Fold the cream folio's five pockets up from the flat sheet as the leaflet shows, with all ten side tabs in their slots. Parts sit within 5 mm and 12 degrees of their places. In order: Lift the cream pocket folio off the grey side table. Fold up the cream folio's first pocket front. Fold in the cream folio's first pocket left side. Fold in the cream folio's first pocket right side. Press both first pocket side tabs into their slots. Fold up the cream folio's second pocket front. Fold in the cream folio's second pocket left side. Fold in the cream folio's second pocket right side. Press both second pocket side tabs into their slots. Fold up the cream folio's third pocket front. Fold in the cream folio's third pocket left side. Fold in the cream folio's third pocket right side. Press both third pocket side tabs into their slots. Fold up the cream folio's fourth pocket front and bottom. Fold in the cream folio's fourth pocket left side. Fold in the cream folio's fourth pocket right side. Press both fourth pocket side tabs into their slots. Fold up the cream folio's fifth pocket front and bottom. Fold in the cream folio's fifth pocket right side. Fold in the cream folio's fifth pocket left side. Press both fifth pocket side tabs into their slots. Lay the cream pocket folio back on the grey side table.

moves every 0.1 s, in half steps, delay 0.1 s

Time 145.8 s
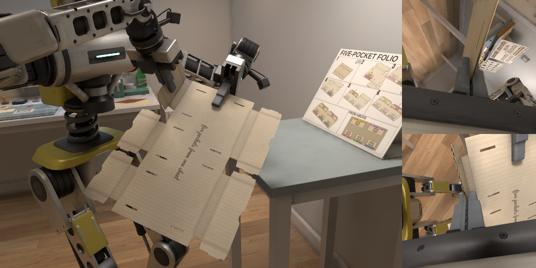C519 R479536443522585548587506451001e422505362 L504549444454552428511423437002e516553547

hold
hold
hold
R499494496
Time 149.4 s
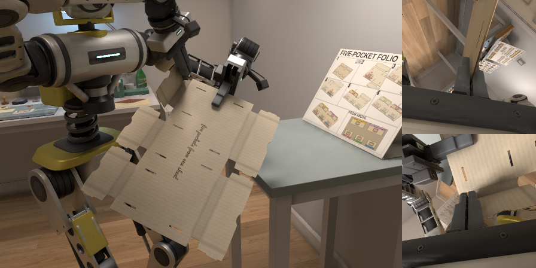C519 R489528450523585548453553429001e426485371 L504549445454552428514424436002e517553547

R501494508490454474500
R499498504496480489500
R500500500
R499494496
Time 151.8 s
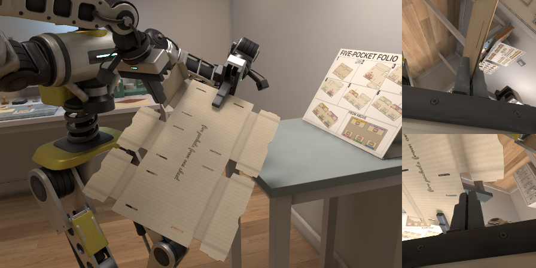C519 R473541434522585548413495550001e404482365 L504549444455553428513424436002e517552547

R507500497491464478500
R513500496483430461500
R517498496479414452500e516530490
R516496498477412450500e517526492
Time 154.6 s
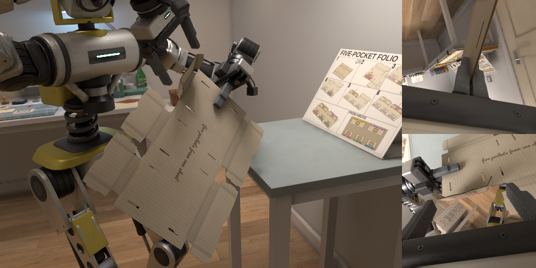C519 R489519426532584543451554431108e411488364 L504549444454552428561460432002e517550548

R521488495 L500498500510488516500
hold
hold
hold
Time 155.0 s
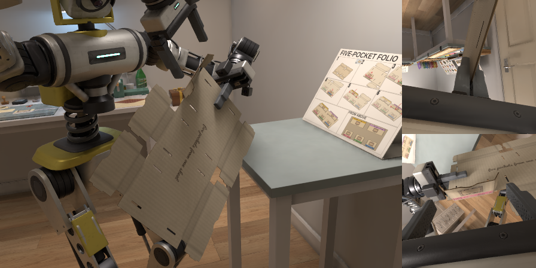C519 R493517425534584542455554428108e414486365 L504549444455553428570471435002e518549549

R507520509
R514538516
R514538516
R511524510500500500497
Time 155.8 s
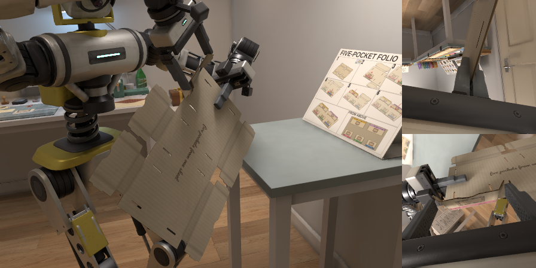C519 R496524428534584542455554428101e418488366 L504549444455553428569470434002e518549549

R500500500500500500497
hold
R500500500500500500497
hold
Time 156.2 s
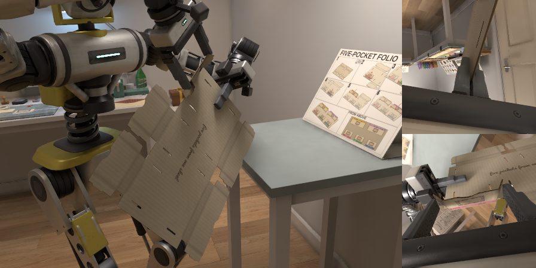C519 R496524428534584542455554428095e417488366 L504549444455553428570470434002e518549549

R500500500500500500497
hold
R500500500500500500497
hold
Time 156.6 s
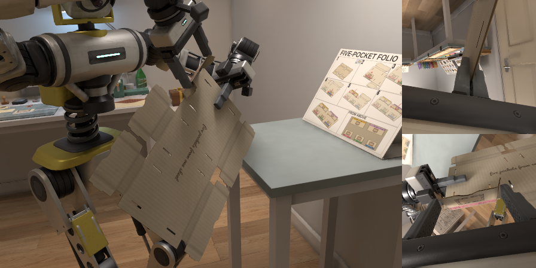C519 R496524428534584542455554428089e417488366 L504549444455553428570470434002e518549549

R500500500500500500497
hold
R500500500500500500497
hold
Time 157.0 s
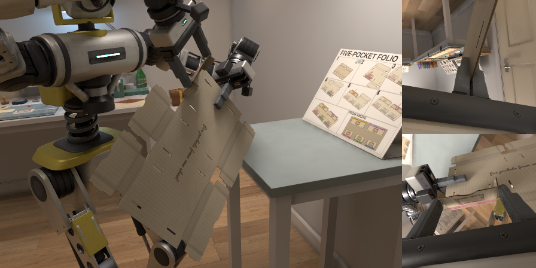C519 R496524428534584542455553428085e417488366 L504549444455553428570470434002e518549549

hold
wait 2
R485512518501498504496 L498500500483518475500
R470524536505494509509 L498500500469536451500
R469532544506492511500 L498500500464544442500
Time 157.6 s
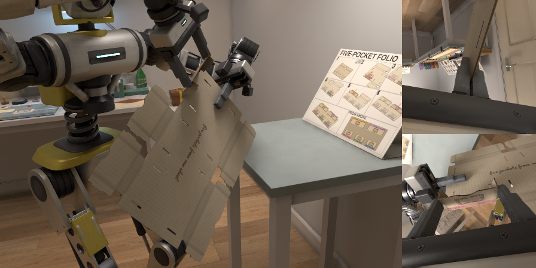C519 R495525429533584542455553428085e418488366 L504549444455553428564463433002e518549549

R476538543506492511500 L500500500464542442500
R483544544504492511500e523508507 L500500500464542442500
R490548543504492511500e529508510 L500500500464542442500
R498552540504492511500 L500500500464542442500
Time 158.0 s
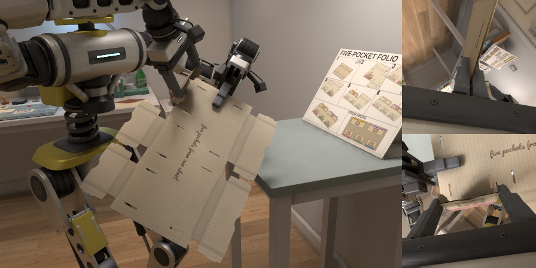C519 R489533438524585548455553428085e421491366 L504549444454552428519427435002e517552548

R505554535504492511500 L500500500464540442500
R514554530504492511500 L500500500464540442500
R518552527504494511500 L500500500467538447500
R514534516 L500500500481524467500
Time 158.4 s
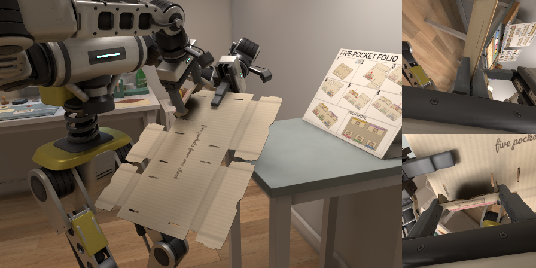C519 R490544446514584552455553427085e429496368 L504549444455552428467415459002e516554547

L500500498494510487500
R500500500500500500500
R498500500
L500500500500498502500
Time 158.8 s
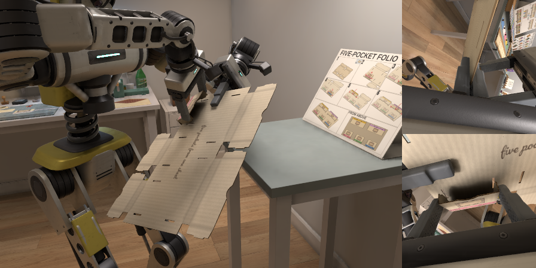C519 R492548448511584554455552428085e433498370 L504549444454553429450418471002e516555546

hold
hold
R505510505502498502500 L500500500493506491500
R509520509 L500500500489514480500
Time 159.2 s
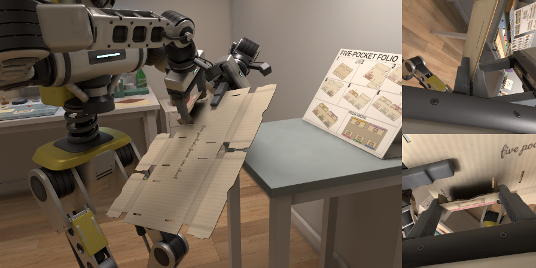C519 R492548448511584554455552428085e433498370 L504549444454552428451418471002e516555546

R511522510501498504500 L500500500487516478500
R511520508501498504500 L500500498487514480500
R507516505 L500500500492510487500e497510493
R506508503 L500500500495504493500
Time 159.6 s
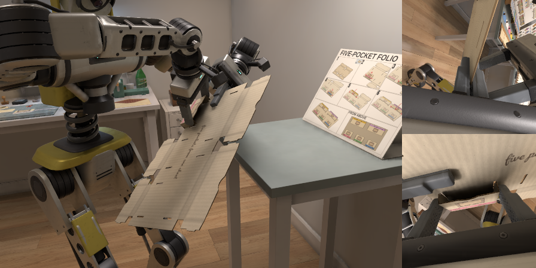C519 R494552450507583555455552428085e436502371 L504549444454553428437424484002e516555546

R502504500500500500500
hold
hold
R498498500500502500504 L498498498501498504500
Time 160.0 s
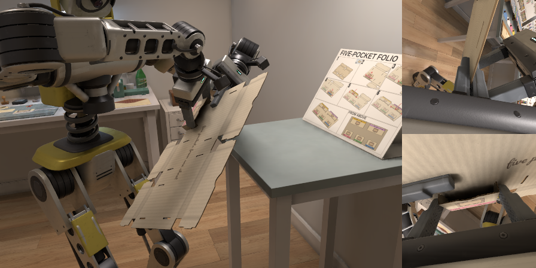C519 R494553450507583555455552427085e437502372 L504549445455553428434426487002e515556545

R496494499500502500519 L498498500503496507500
L500498500
hold
hold
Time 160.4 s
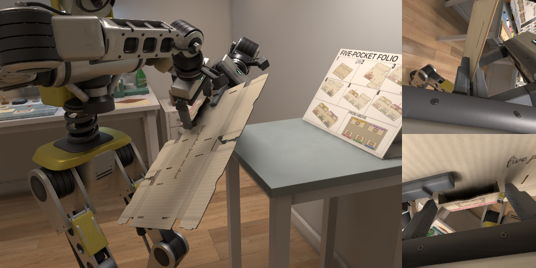C519 R494552450507583555455552428104e436502371 L504549444454553428436424485002e515556545

R499494496
R494472485
R486450474499498496500e470472485 L500500500503496507500
R473450476494484483500 L500500500516480529500
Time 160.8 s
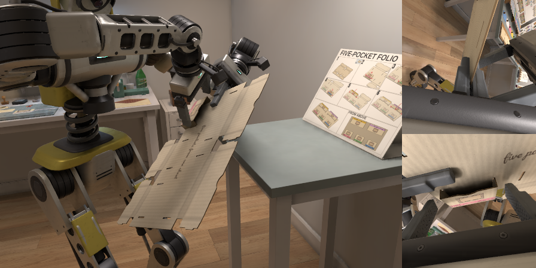C519 R493549448508583555455552428104e435501371 L504549444455553428437424484002e515556545

R462460482490470468485 L500500500533462551500
R462458480487464462500 L500500500541454565500
R468450471486464460472 L498500500541452567500
R481446461482460459500 L500500500541450567500
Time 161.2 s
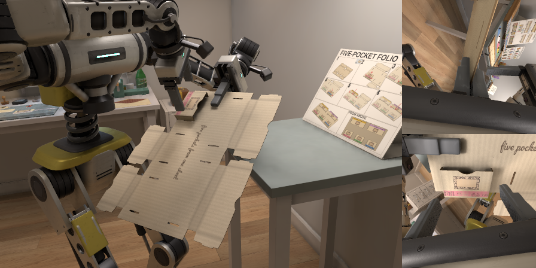C519 R486539443516584551484554417076e426497366 L504549444454553428476415453002e516554546

R494446457480454457487 L500500500543450567500
R508458457477446452500e473498490 L500500500541452567500
R518470462473438450493e485504494 L500500500539454564500
R523478469469432449500e495510495 L500500500537456562500
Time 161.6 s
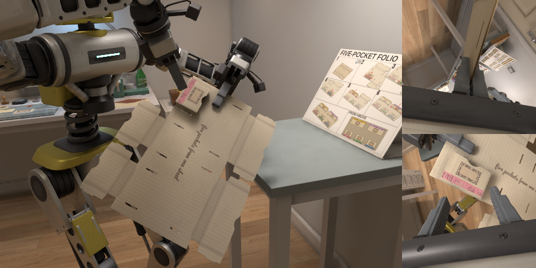C519 R485529434527585546531537412054e417495363 L504549444454553428535437431002e517551548

R526486473467430451495e502510498 L502500500536458558500
R531500480466436455500 L500500500535460554500
R538518491469446461496 L500498500529464549500
R543552512481468477500 L500500500519476533500
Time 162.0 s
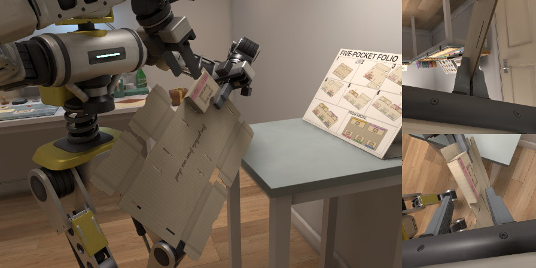C519 R491527429536584540575499434046e417498362 L504549444455553428574477437002e518549549

R544578531 L500500500510490516500
R534572533
R521550523500500498500
R510524512
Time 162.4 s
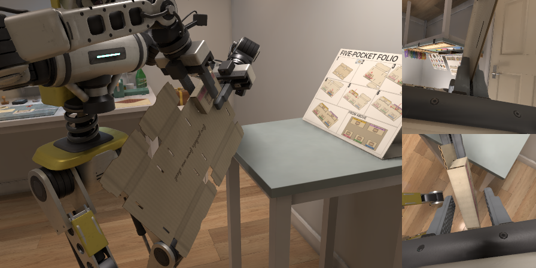C519 R499541434537584539581491442046e425504364 L504549444454553429580490441002e518548549

R503508505500500500470 L500500500
hold
hold
hold
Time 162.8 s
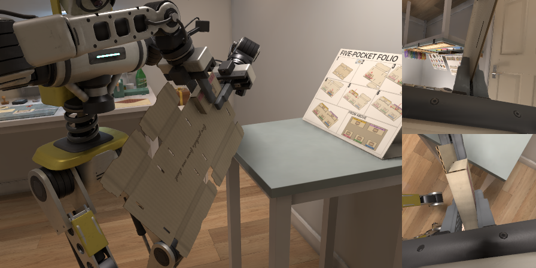C519 R500543436538584539581491442019e427505365 L504549444454553428580490441002e518548549

hold
hold
R500498498500502500527
hold
R500500500
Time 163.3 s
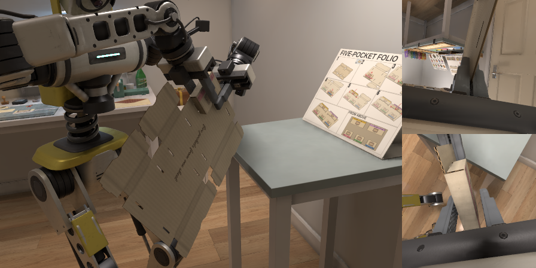C519 R500543435538584539581491442046e427505365 L504549444454553428580490441002e518548549

hold
R489476490e486484496
R470432469e460468486
R461398464502498502500e455460487 L503494507492508489500
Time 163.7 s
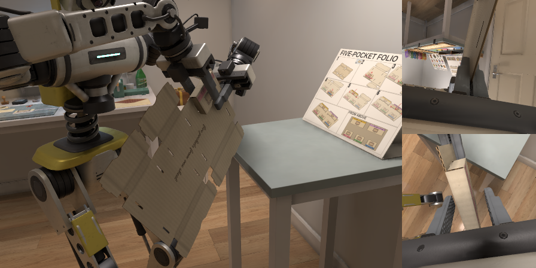C519 R499539434538584539581491442046e426504364 L504549444454553429580490441002e518548549

R466390481503494507500e476460499 L510486516477524466500
R458414486503492508494e476468499 L517482525472532457500
R429454475503494507500 L518480529479524467500
R401488459503498505492 L516480529487516478500
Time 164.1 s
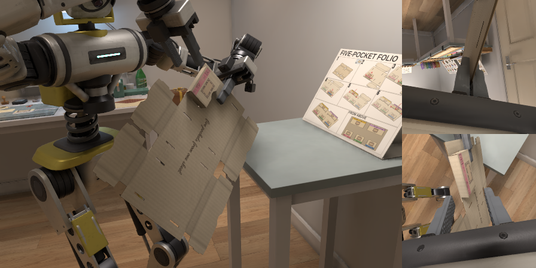C519 R489519428533585542583495445040e419496363 L507546448454552428565465433002e517547551

R392504454502498502500 L516478527492510485500
R406510462 L515482524493508491500
R433510474502498502500 L512486518495506493500
R460508486 L507494509
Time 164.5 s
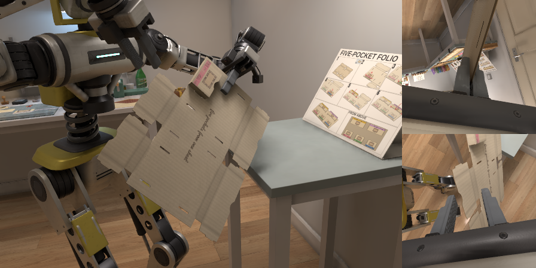C519 R469520420532584543584496445038e399500357 L510542454454552428556454431002e517545555

L504498503
R498502500498500502497
hold
R500500500500500500500 L500500500
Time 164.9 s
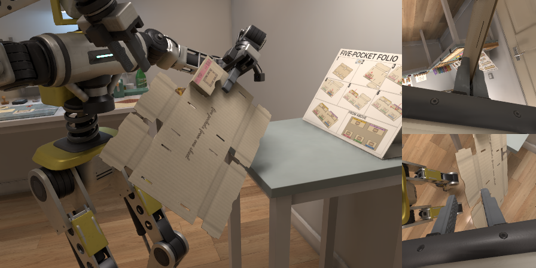C519 R465520419531585543584497446035e394502357 L511542454454553428555453431002e516544556

hold
hold
hold
R535504483499504496500e512496502 L502500500513482522500
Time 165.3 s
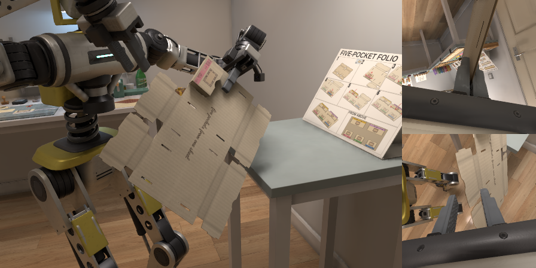C519 R465520419531585544584497446035e394502357 L511542454454553428555453431002e516544556

R567512469497506493500 L502500500528466544500
R578534479495506493500 L502500500529464549500
R569554498495506493500 L500500500523472540500
R549554511 L500498500513484522500
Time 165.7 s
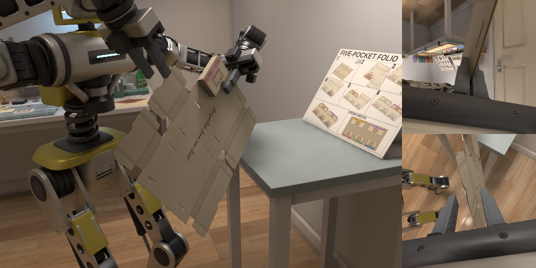C519 R478525415536584540582493443035e399502357 L511542454455552428577483439002e517542557

R528544516
R510526512 L500500500
R503510507500500498465
R500500502
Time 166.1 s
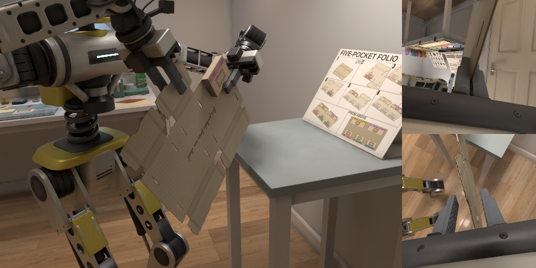C519 R483533417537584539581491442035e405506357 L511542454455553428581490442002e517541558

hold
hold
R496500501500500502500 L500500500498502498500e499508496
R482504514503498505500 L500500500487516478500
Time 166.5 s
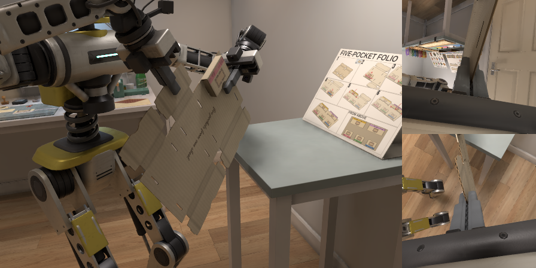C519 R483533418538584539581491442001e405506357 L511542455455553428581490442002e517541558

R468510528505494509500 L500500500474530458500
R463518535505492509500e496502499 L500500500467538447500
R464524539504492511500e502502500 L500500500465540446500
R470530540506492511500e508506501 L500500500467540447500
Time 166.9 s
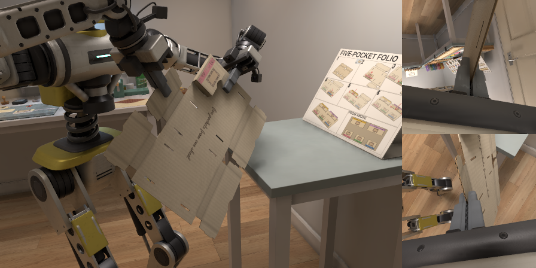C519 R477536423532584543584496445001e404506357 L511542455455553428558457431002e516544556

R476534541506492511500 L500498500467538447500
R482538540504492511500 L500500500465538446500
R491542537504492511500 L500500500465540446500
R497546536504492511500 L500500498465540446500
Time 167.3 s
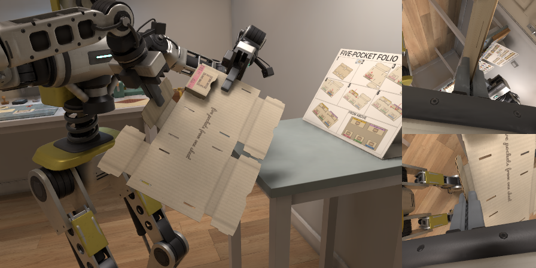C519 R472543432523584549586505450001e406508357 L511542455454553428515425436002e516547554

R503548533504492511500 L500498498465538446500
R512550530504492511500 L500498500465538446500
R518550527504492511500 L500500500465538446500
R523550522504492511500 L500500500465540446500
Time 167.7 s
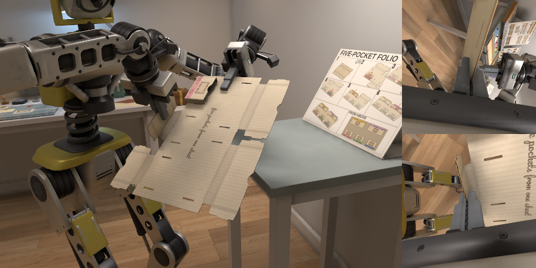C519 R474553439514583553589514455001e414513358 L511542455455553428466415459002e515551552

R530548516504494511500 L498500500465540446500
R535546511504494511500e542518518 L500500498467538447500
R535540507503494510500e538518518 L500500500469536451500
R524524503501496506500e526512514 L500498500480524469500e496512487
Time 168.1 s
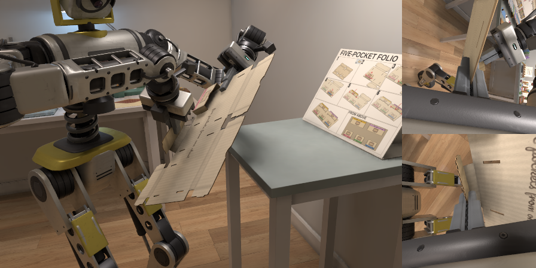C519 R480563442505582557589522461001e423519362 L511542455455553428428431494002e515554550

L498500500
hold
hold
L500500500500500500500
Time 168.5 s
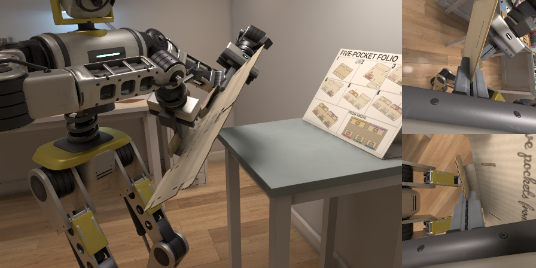C519 R482565442503581558589524462001e426521363 L511542455455553428422437503002e514555548

hold
R490490499498502498500 L500500500508490513500
R474472496495504493500 L500500500523474536500
R463456491493508491500 L500500500533462553500
R464448485494508489500 L498500500538458558500
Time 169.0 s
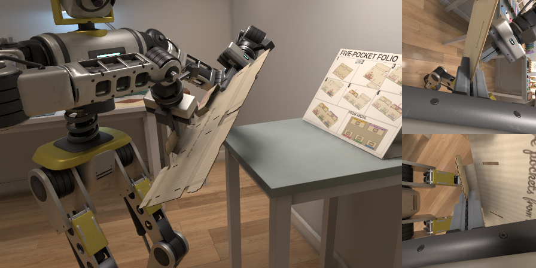C519 R480563442505582557589521460001e423519362 L511542454455552428430429492002e514554549

R471446480496508489500 L498500500538458560500
R477446474496508489500 L498500500538458560500
R486446470494508489500 L500500500538456558500
R493446465494506489500 L500500500538456558500
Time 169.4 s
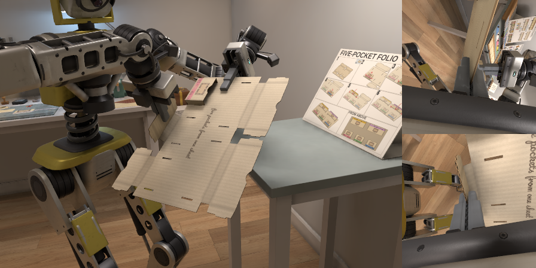C519 R473552438516584552588512454001e414513358 L511542454454553428474415454002e515550552

R498460471497506492500 L500500500530466547500
R500480486 L500500500515484522500
R501494496500500500535 L500500500503496505500
R500500500
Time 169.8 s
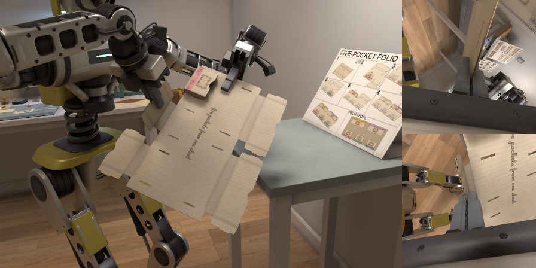C519 R472543432523584549586506450001e407509357 L511542454454553428513424436002e516547554

hold
hold
R496482489
R488450472e470478496
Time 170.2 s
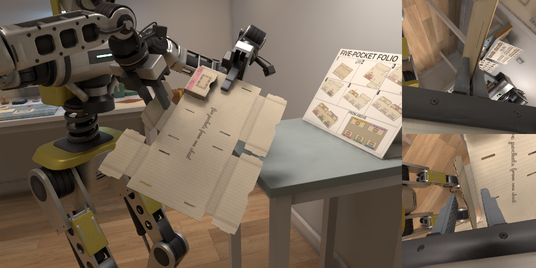C519 R472543432522584549587506450036e408509357 L511542454455553428513424436002e516547554

R495430481e488466502
R517432523e532458513
R534458556
R537494566
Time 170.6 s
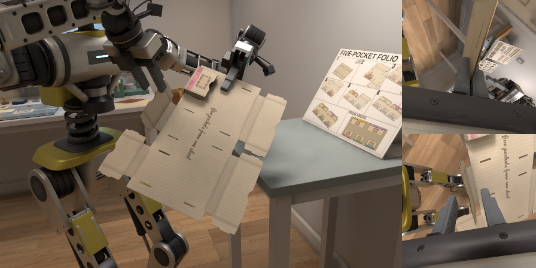C519 R472531431522584549587506450036e407503358 L511542454455553428512424436002e516547554

R528520555 L500500500
R519530535
R510526518
hold
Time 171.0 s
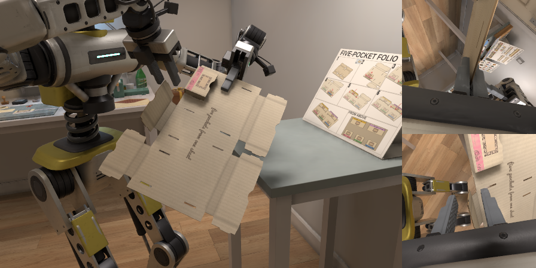C519 R478533442522585549587506450036e420501362 L511542455455553428512424436002e516547554

R500502502500500498464
L500500500498500502500
hold
hold
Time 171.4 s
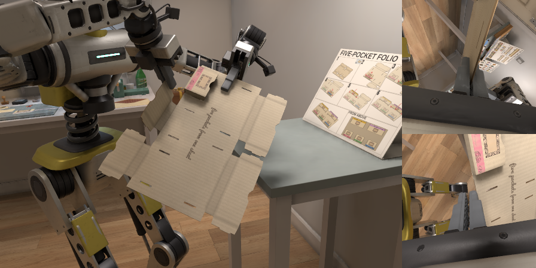C519 R479535443523584549587505450001e420502362 L511542455454553428513424436002e516547554

R503500496506520511500
R507502493515554533500
R510504489522578546500e490480501
R510506487523588550500e488474502
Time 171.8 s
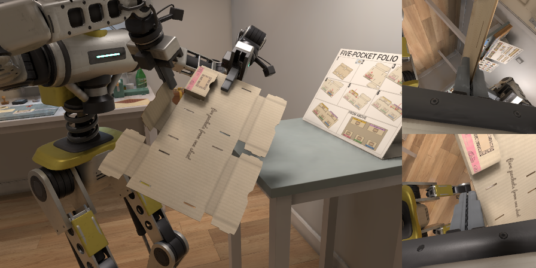C519 R479535442522584549576516437001e420501362 L511542454455553428513424436002e516547554

R506506485523590552500e486478500
R504506484523588552500e486480500
R500508486523588552500e484480500
R496508485525588552500e482482499
